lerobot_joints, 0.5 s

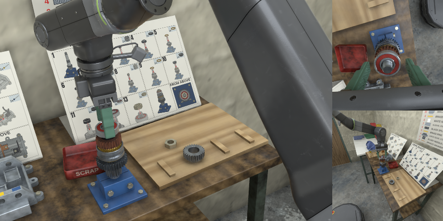R joints -14 50 60 0 70 -65, 678 87 193, 0 0 -100, -98 19 0, 66. Torso joints 512. Camera 4 316 614, 76 -42 -50, -52 -85 -6
{"j1.pos": -14.1, "j2.pos": 50.0, "j3.pos": 60.0, "j4.pos": -0.2, "j5.pos": 70.2, "j6.pos": -64.7, "grip.pos": 60, "t1.pos": 512.3}

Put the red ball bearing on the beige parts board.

{"j1.pos": -14.0, "j2.pos": 50.4, "j3.pos": 60.3, "j4.pos": -0.1, "j5.pos": 69.4, "j6.pos": -64.8, "grip.pos": 24, "t1.pos": 512.3}
